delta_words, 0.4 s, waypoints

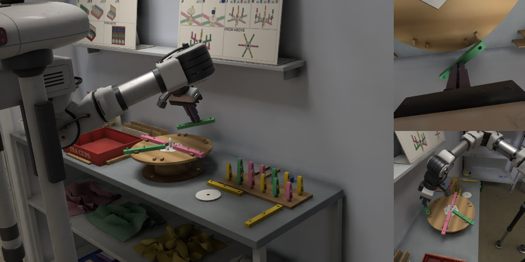R -43 500 1687, 31 90 32, -77 4 64, 3. Base. Camera 642, -2 31 95, 100 7 0

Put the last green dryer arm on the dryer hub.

R down 7 near 80 tipnear 12 ccw 22 tipleft 9 close 3 B500500500
